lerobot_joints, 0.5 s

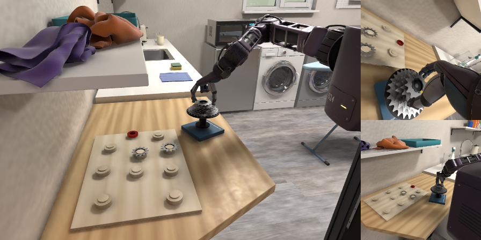R joints 107 68 -117 132 48 -77 93, 446 -251 1008, 1 -2 -100, 93 -36 2, 61, tips 13 3 104, 20 77 105, 5 76 105, -8 35 51, -18 34 46. Torso joints 704. Base. Camera 463 583 1335, 8 -90 -44, -100 -8 0
{"j1.pos": 106.6, "j2.pos": 67.5, "j3.pos": -116.6, "j4.pos": 132.2, "j5.pos": 48.1, "j6.pos": -77.5, "j7.pos": 93.3, "grip.pos": 76, "thumb_x.pos": 12.6, "thumb_y.pos": 2.7, "thumb_z.pos": 104.4, "index_x.pos": 20.3, "index_y.pos": 77.0, "index_z.pos": 105.4, "middle_x.pos": 5.1, "middle_y.pos": 76.2, "middle_z.pos": 105.0, "ring_x.pos": -8.0, "ring_y.pos": 34.5, "ring_z.pos": 50.7, "little_x.pos": -17.8, "little_y.pos": 33.8, "little_z.pos": 46.0, "t1.pos": 703.6, "forward.pos": 0.0, "left.pos": 0.0, "turn_left.pos": 0.0}

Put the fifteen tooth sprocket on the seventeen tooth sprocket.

{"j1.pos": 105.9, "j2.pos": 67.6, "j3.pos": -116.8, "j4.pos": 132.2, "j5.pos": 47.2, "j6.pos": -77.1, "j7.pos": 93.7, "grip.pos": 57, "thumb_x.pos": 12.5, "thumb_y.pos": 5.7, "thumb_z.pos": 104.4, "index_x.pos": 20.3, "index_y.pos": 76.0, "index_z.pos": 105.4, "middle_x.pos": 5.1, "middle_y.pos": 74.2, "middle_z.pos": 105.0, "ring_x.pos": -8.1, "ring_y.pos": 34.6, "ring_z.pos": 50.5, "little_x.pos": -17.5, "little_y.pos": 33.9, "little_z.pos": 46.1, "t1.pos": 703.6, "forward.pos": -0.2, "left.pos": 0.0, "turn_left.pos": 0.0}
